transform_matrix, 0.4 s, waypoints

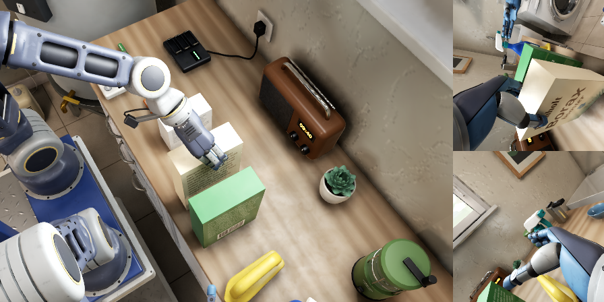R 403 -402 243, 81 57 9, 58 -81 -10, 81, tips 13 -10 103, 18 89 104, 3 90 105, -11 90 102. L 517 -112 215, 39 1 -92, 0 100 1, 57, tips 13 -7 105, 18 -79 107, 3 -74 105, -10 -75 102. Camera 322 -438 964, 27 36 -89, 84 -55 4
right matrix: -0.018 0.582 0.813 0.403 -0.136 -0.807 0.575 -0.402 0.990 -0.101 0.094 0.243; gripper: 0.081; thumb: 0.013 -0.010 0.103; index: 0.018 0.089 0.104; middle: 0.003 0.090 0.105; ring: -0.011 0.090 0.102
left matrix: -0.921 -0.001 0.389 0.517 0.003 1.000 0.011 -0.112 -0.389 0.011 -0.921 0.215; gripper: 0.057; thumb: 0.013 -0.007 0.105; index: 0.018 -0.079 0.107; middle: 0.003 -0.074 0.105; ring: -0.010 -0.075 0.102

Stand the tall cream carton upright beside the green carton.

right matrix: -0.019 0.582 0.813 0.403 -0.136 -0.807 0.574 -0.402 0.991 -0.100 0.094 0.243
left matrix: -0.920 -0.003 0.391 0.502 0.005 1.000 0.019 -0.114 -0.391 0.020 -0.920 0.199; gripper: 0.042; thumb: 0.014 -0.046 0.094; index: 0.017 -0.067 0.108; middle: 0.003 -0.064 0.104; ring: -0.010 -0.074 0.102
